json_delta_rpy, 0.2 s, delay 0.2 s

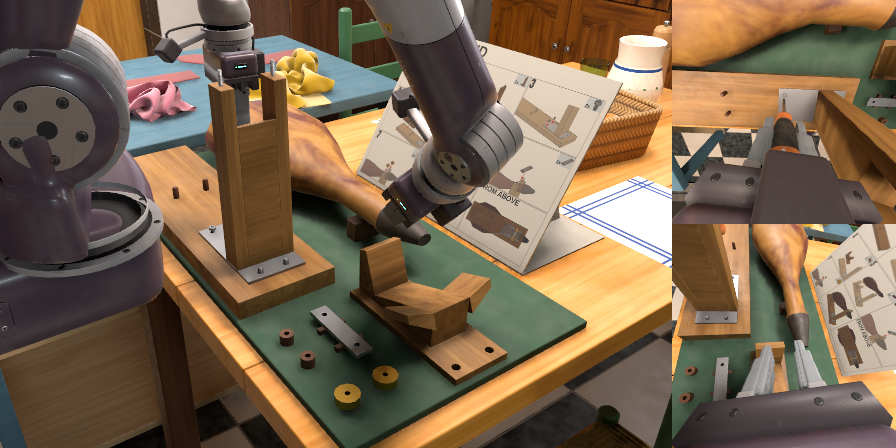R 450 -140 923, 24 70 -67, 94 -1 33, 30. L 355 132 953, -1 -1 -100, -15 -99 1, 30. Base. Camera -29 -690 1310, 49 72 -50, 82 -57 -1

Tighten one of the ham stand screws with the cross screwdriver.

{"left": {"position": {"x": 1.6, "y": 1.0, "z": 0.1}, "rotation": {"roll": 0.6, "pitch": 0.1, "yaw": -25.5}, "grip": 0.00}}
